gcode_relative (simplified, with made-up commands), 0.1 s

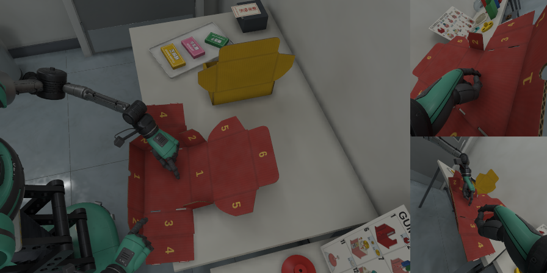R 371 -221 856, 31 30 -90, 65 63 43, 0, tips 33 78 94, 29 110 121, 5 40 64, -10 38 59, -22 37 55. L 518 31 786, 6 -8 -99, -56 82 -10, 0, tips 32 -78 94, 33 -105 123, 6 -40 64, -10 -37 58, -22 -38 55. Base. Camera 450 -546 1842, 18 51 -84, 94 -33 0

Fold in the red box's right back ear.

T1 G91 G1 X-16.6 Y-1.0 Z-10.1 A0.2 B-0.3 C-0.9 S0.0
T2 M100 (index) -0.9 -0.7 -0.1
